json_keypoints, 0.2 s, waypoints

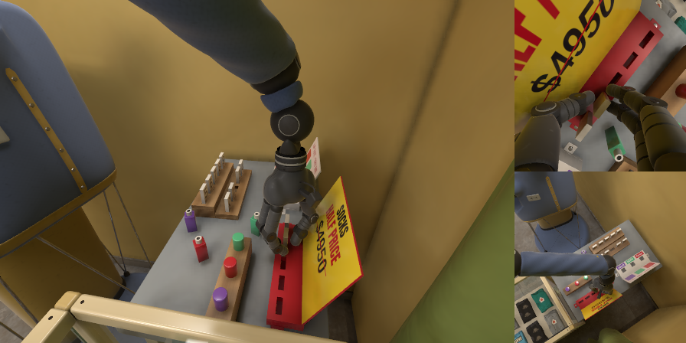R 725 101 897, 6 -15 -99, -72 -69 6, 17, tips 0 -20 176, 15 19 178, -15 19 178. Camera 792 -250 1308, -30 78 -54, 94 35 -2
{"arm": {"points": [718.0, 119.5, 1015.5, 738.6, 114.2, 895.9, 711.9, 88.3, 898.3], "thumb": [0.0, -20.5, 176.4], "index": [15.2, 19.2, 178.3], "middle": [-15.2, 19.4, 177.9]}}

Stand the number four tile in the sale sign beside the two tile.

{"arm": {"points": [718.5, 119.0, 1023.2, 740.3, 114.4, 903.8, 713.5, 88.4, 905.7], "thumb": [0.0, -20.6, 175.8], "index": [15.2, 19.4, 178.0], "middle": [-15.2, 19.1, 177.9]}}
